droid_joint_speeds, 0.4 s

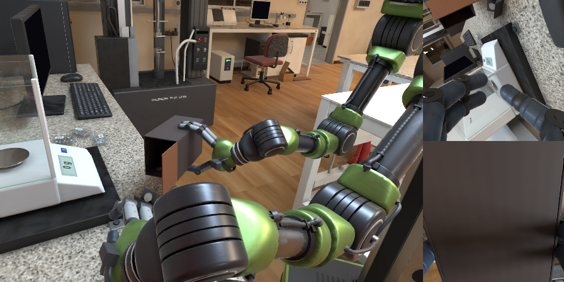R joints -54 29 81 -37 -77 56, 630 225 955, 100 -3 -2, 1 -9 100, 105, tips 0 -61 146, 12 61 147, -12 61 147. L joints 54 45 76 34 -101 -107, 595 604 1017, 64 -67 -38, 16 60 -78, 14, tips 0 16 145, 12 -15 146, -12 -15 147. Torso joints 516. Camera 392 898 1355, 21 -86 -47, -96 -27 8

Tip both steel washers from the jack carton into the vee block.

[-0.02, 0.03, -0.07, -0.05, -0.02, -0.01, 0.28, 0.000, 0.000, 0.000, 0.000, 0.000, 0.000, 0.000, 0.000, 0.000, 0.00, 0.00, 0.00, 0.00, 0.00, 0.00, 0.89, 0.000, 0.000, 0.000, 0.000, 0.000, 0.000, 0.000, 0.000, 0.000, 0.000]
